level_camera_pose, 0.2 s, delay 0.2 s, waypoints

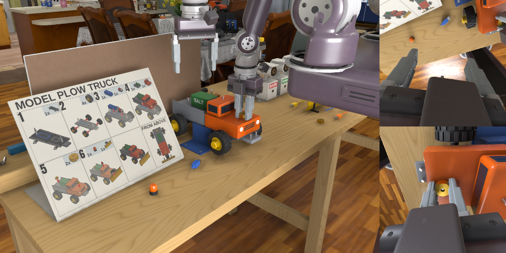R 161 400 995, 1 100 1, -79 0 61, 23. L 10 220 887, -1 100 1, 97 1 24, 85. Base. Camera 1329, -1 40 91, 100 2 0
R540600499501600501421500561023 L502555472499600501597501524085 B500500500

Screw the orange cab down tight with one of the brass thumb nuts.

R540600499500600501493499600000
